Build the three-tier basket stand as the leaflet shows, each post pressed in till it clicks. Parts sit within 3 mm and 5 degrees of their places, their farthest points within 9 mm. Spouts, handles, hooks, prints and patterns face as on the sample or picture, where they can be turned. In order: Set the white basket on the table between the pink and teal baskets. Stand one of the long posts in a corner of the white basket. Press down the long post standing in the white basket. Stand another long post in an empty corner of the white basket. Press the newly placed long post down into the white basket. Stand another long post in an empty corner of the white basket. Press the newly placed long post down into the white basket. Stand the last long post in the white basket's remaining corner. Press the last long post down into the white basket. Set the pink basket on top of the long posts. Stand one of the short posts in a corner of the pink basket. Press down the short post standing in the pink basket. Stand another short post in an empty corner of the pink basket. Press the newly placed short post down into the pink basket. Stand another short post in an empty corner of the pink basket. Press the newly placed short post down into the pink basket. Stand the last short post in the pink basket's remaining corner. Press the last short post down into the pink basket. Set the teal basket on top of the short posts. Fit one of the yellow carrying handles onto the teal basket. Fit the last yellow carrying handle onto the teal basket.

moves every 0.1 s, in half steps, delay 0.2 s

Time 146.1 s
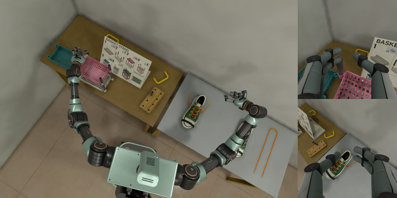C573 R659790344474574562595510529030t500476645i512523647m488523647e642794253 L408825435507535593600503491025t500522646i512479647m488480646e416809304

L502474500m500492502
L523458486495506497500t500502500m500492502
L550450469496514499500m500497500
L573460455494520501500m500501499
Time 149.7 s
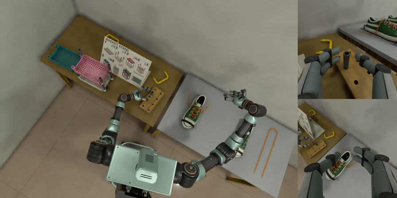C573 R659790346474574562595510529030t500476645i512523647m488523647e642793253 L536873372589531533534500406034t500526646i512475647m488475647e464840276

hold
L496498501
hold
L496498499
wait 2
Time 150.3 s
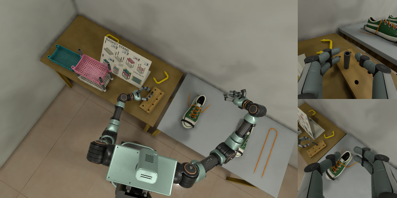C573 R659791346474574562595510529030t500476645i512523647m488523647e642793253 L535873372589531533534500406034t500526646i512475647m488475647e464840277

L506510500
L513520503
L518524506
L517526504
L516524504
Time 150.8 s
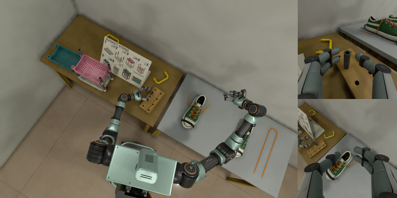C573 R659790346474574562595510528030t500476645i512523647m488523647e642793253 L537876372589530533534500406034t500526646i512475647m488475647e466839279

L511520503
L506510500
hold
hold
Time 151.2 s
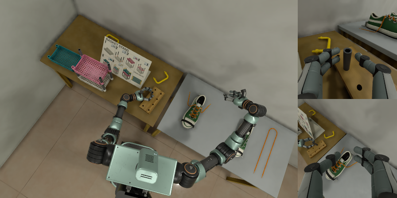C573 R659791346474574562595510529030t500476645i512523647m488523647e642793253 L541881374589530533534500406034t500526646i512475647m488475647e468838282

Lt500495500i500504500m500504500
Li500505500m500505500
Lt500494500i500505500m500505500
Lt500495500i500505500m500505500
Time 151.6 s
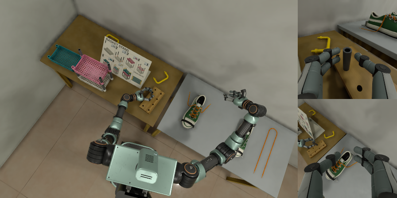C573 R659791346474574562595510529030t500476645i512523647m488523647e642793253 L541881374589531533534500406028t500523646i512478647m488477647e468838281

Lt500495500i500505500m500505500
Lt500495500i500505500m500505500
Lt500495500i500505500m500505500
Lt500499500i500501500m500501500
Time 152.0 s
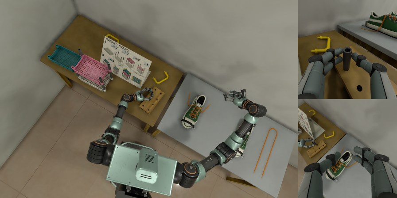C573 R659791346474574562595510529030t500476645i512523647m488523647e642793253 L541881374589531533534500406018t500517646i512483647m488483647e468838281

Lt500488494i500509496m500509496
Lt500476488i500518492m500518492
Lt500469482i500524488m500524488
Lt500471483m500523489
Li500524489
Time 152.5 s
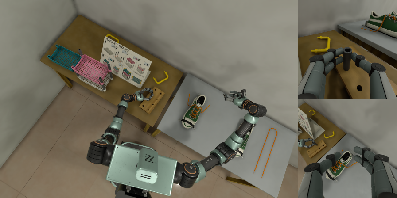C573 R659791346474574562595510529030t500476645i512523647m488523647e642793253 L541881374589531533534500406013t500515645i512485646m488484646e468838281

Lt500472484
Lm500524489
L500494498
L498478499
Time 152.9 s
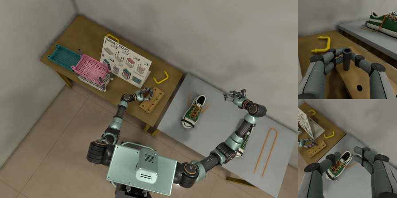C573 R659791346474574562595510529030t500476645i512523647m488523647e642793253 L541881374589531533534500406013t500514644i512485646m488484646e468838281

L497460497
L491450490
L482448478
L468448456
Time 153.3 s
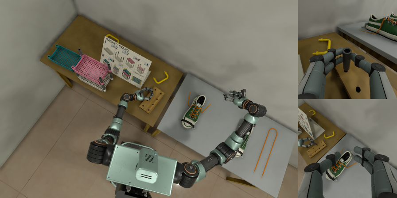C573 R659791346474574562595510529030t500476645i512523647m488523647e642793253 L540874373589531533534500406013t500514644i512485646m488484646e468839278

L458446438
L453444427
L450444426
L451446428
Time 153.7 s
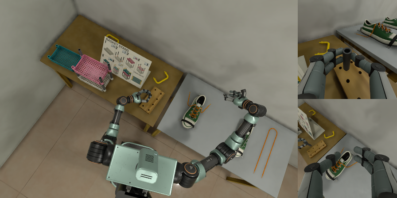C573 R659791346474574562595510529030t500476645i512523647m488523647e642793253 L532863361589531533535500406013t500514644i512485646m488484646e460843264

L451446428
L450446426
L453446429
L454448431
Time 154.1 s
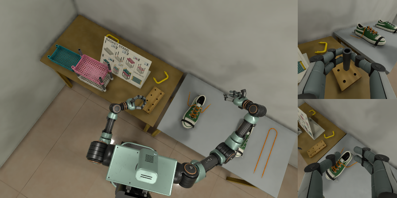C573 R659791346474574562595510529030t500476645i512523647m488523647e642793253 L522851345589531533535500406013t500514644i512485646m488484646e447843250

L458454440
L467464451
L479476466
L490486484
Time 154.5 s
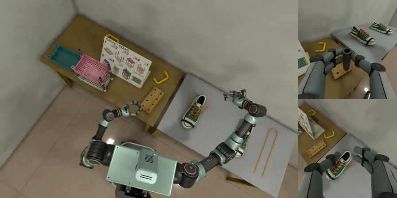C573 R659790346474574562595510529030t500476645i512523647m488523647e642793253 L513841331589531533535500406012t500514644i512485646m488484646e429837241

L495494495
hold
hold
hold
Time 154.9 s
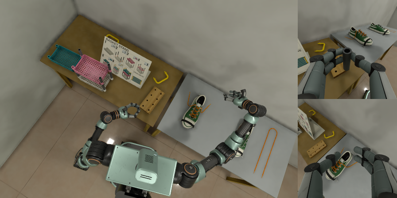C573 R659791346474574562595510529030t500476645i512523647m488523647e642793253 L512840330589531533534500406012t500514644i512485646m488484646e425835240

hold
B500502500
B500507498
B500514496
B499521494
B499528493
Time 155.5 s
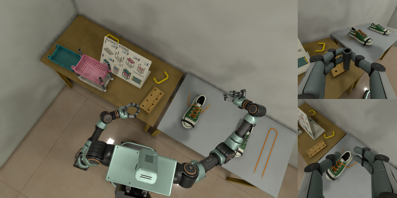C573 R658791345474574562595510528030t500476645i512523647m488523647e640793253 L511840330589531532534500406012t500514644i512485646m488484646e422835241

B499535491
B499541490
B498547488
B499551487
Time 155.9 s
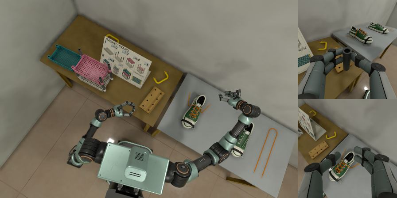C573 R647790345476574563596510526030t500476645i512523647m488523647e626793253 L500840333590531530532500405012t500514644i512485646m488484646e407835247

B499556485
B499561484
B498564483
B498567483
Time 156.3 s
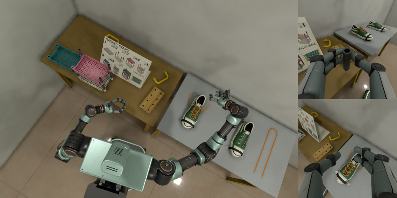C573 R627791344479574564597510521030t500476645i512523647m488523647e603793253 L479840340592531526527500404012t500514644i512485646m488484646e385835257

B499569482
B499570482
B499571482
B498570482
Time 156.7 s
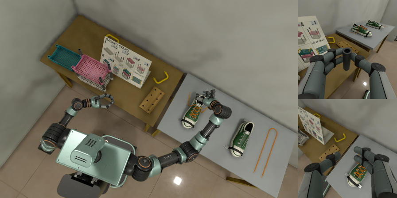C573 R606790345482574565598510516030t500476645i512523647m488523647e575793255 L458840347593531521522500403012t500514644i512485646m488484646e358835271

B498570481
Lt500473485i500524488 B499568482
B499565483
B499563484
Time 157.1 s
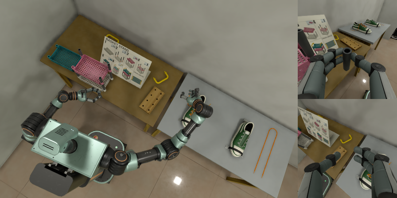C573 R580790347486574566599510510030t500476645i512523647m488523647e547793259 L433840358594530515516500401013t500514644i512485646m488484646e331835287

B499558485
B499555486
B498549487
B498544488
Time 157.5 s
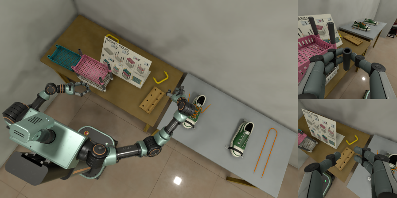C573 R560790350489574566599510505030t500476645i512523647m488523647e523793264 L413840369595531511511499401012t500514644i512485646m488485646e309835302

B499538490
B499531492
B499525494
B500518495
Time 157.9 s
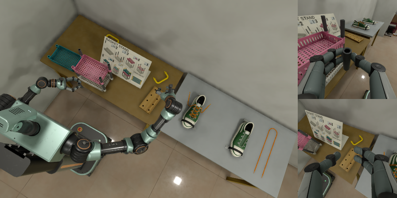C573 R548790352491574567600509502030t500476645i512523647m488523647e507793267 L402840374595530508509500400012t500514644i512485646m488485646e294835312

B500511497
hold
hold
L502496499
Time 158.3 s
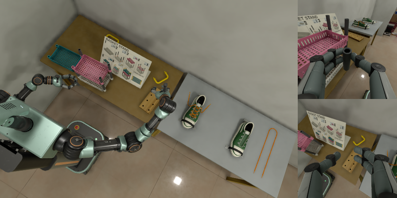C573 R543790353492574567600509501030t500476645i512523647m488523647e503793268 L397840378595530507507499400012t500514644i512485646m488485646e290835315

L495486515
L487474533500502500500
L482462552500504500500
L479450568501506502500
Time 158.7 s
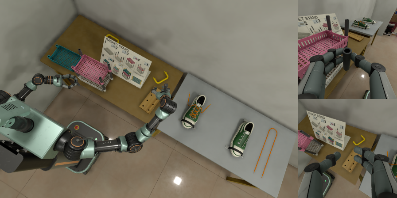C573 R544791352492574567600510501030t500476645i512523647m488523647e503793268 L398838379595531507507500400012t500514644i512485646m488485646e287834321

L477448576499506503500
L476454578499506503500
L477470576500504504500
L476482571502504503500
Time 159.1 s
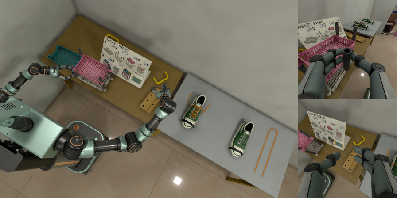C573 R544790353492574567600510501030t500476645i512523647m488523647e503793268 L393828395595533502503499400012t500514644i512485646m488485646e280824343

L477494552502502503500
L481502534502500503500
L487504514502500503500
hold
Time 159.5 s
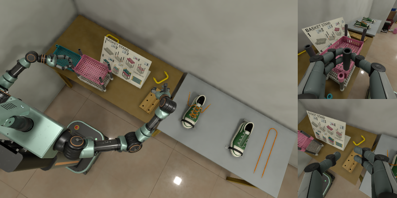C573 R544790353492574567600510501030t500476645i512523647m488523647e503793268 L388825408593536500500500400012t500514644i512485646m488485646e280821352

hold
hold
hold
hold
hold
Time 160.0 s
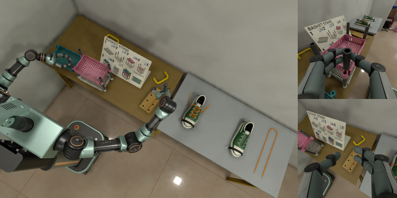C573 R544790353492574567600510501030t500476645i512523647m488523647e503793268 L388826410593537500500501400012t500514644i512485646m488485646e280820352

hold
L499500498
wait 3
L494504501
L491510505
L493512504
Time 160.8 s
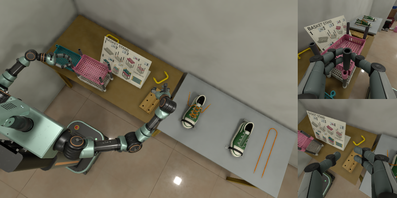C573 R544790353492574567600510501030t500476645i512523647m488523647e503793268 L388826410593537500500501400012t500514644i512485646m488485646e280821352

L497512499
L498510497
L498510497
L499514498t500473486m500525488
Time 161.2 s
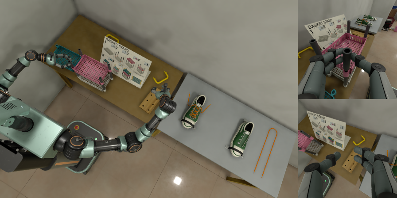C573 R544790353492574567600510501030t500476645i512523647m488523647e503793268 L387829411593537500500501400012t500514644i512485646m488485646e281822351

L499518498
L497520499
L496518498
L496516498
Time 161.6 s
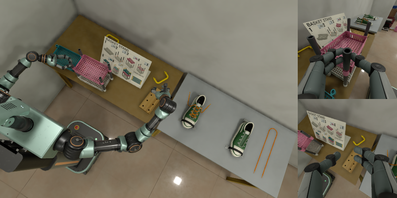C573 R544790353492574567600510501030t500476645i512523647m488523647e503793268 L387833410593536500500501400013t500514645i512485646m488485646e282823349

hold
hold
hold
hold
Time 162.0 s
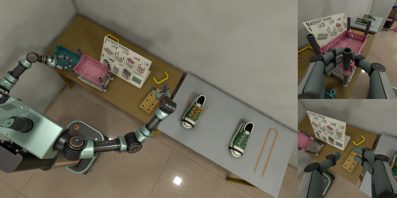C573 R544790352492574567600510501030t500476645i512523647m488523647e503793268 L387833410593536500500501400012t500514645i512485646m488485646e283824349

L497504499t500471484i500523490m500523490
L497498499t500478489i500518493m500518493
L498496501t500492497i500506498m500506498
Lt500501500i500499500m500499500
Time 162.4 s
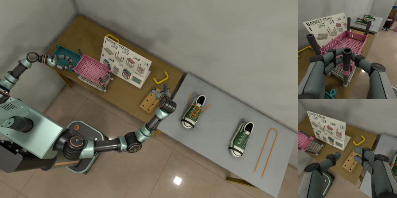C573 R544791353492574567600510501030t500476645i512523647m488523647e503793268 L387833410593536500500501400013t500514645i512485646m488484646e282824349

L498498497t500502500i500498500m500498500
Lt500503500i500497500m500497500
Lm500497500
Lt500502500i500498500
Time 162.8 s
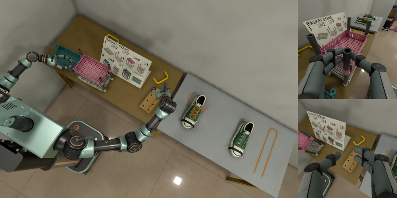C573 R544790353492574567600510501030t500476645i512523647m488523647e503793268 L387833410593537500500501400018t500517645i512482647m488482646e282823349

Lt500502500m500499500
Lt500502500
Lt500502500i500499500
L497494499t500502500i500499500m500499500
L497476499
L499456498
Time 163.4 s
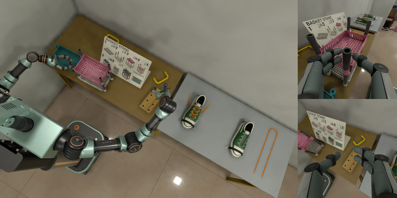C573 R544790353492574567600510501030t500476645i512523647m488523647e503793268 L387833410593537500500501400024t500521645i512480647m488480646e282823350

L499446494
L500448488
L501466478
L502488471
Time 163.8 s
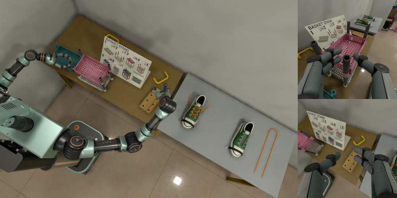C573 R544790353492574567600510501030t500476645i512523647m488523647e503793268 L387824410593537500500501400026t500522645i512479647m488479647e278818353

L500506479
L498518492
L497524499
L496526498
